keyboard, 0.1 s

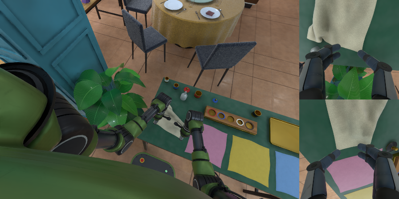R 237 940 238, 10 98 15, 50 -18 85, 42, tips 0 -30 146, 12 29 146, -12 29 146. L 70 939 348, 10 98 16, -51 19 -84, 42, tips 0 30 145, 12 -29 146, -12 -29 147. Base. Head 22 62. Camera 1004, 0 88 47, 100 0 0

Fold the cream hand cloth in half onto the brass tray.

R> f1 s1 L> f1 s1
